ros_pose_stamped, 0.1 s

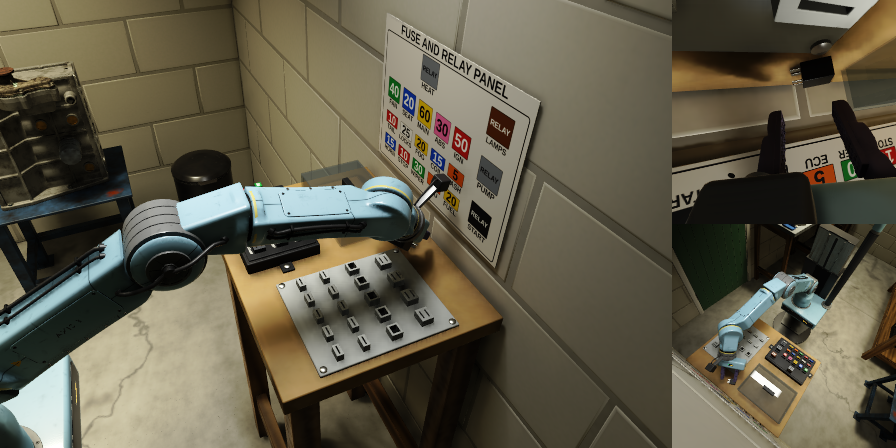R 861 38 900, 63 32 -70, -45 89 0, 41. Base. Camera 425 -567 1509, 31 71 -63, 92 -40 0
pose: {position: {x: 0.8614, y: 0.0383, z: 0.9002}, orientation: {x: -0.212, y: 0.899, z: 0.090, w: 0.373}}
gripper: {position: 0.0409}
base: {forward: 0.0000, left: 0.0000, turn_left: 0.000}

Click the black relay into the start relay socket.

pose: {position: {x: 0.8606, y: 0.0405, z: 0.8965}, orientation: {x: -0.214, y: 0.898, z: 0.089, w: 0.373}}
base: {forward: 0.0002, left: 0.0000, turn_left: 0.000}
